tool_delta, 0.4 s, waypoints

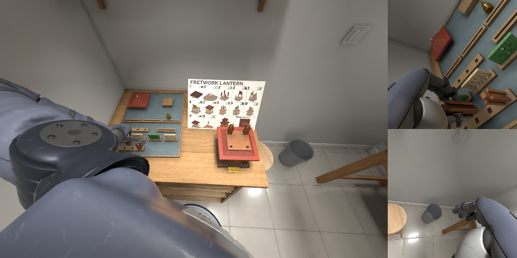R 513 236 154, 0 100 0, 57 0 82, 96, tips 15 -12 123, 21 106 124, 4 106 125, -13 107 122, -28 104 102. L -346 638 368, -34 94 0, -2 0 -100, 14, tips 15 -34 123, 24 -62 125, 6 -62 124, -10 -40 59, -21 -41 54. Base. Head 35 56. Camera 768, 0 83 56, 100 0 0

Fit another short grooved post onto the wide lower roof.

R500500500t500500500 L516496412505500514487t502482493i498510497m500511495r499498497l500499498 B500500500 E499500
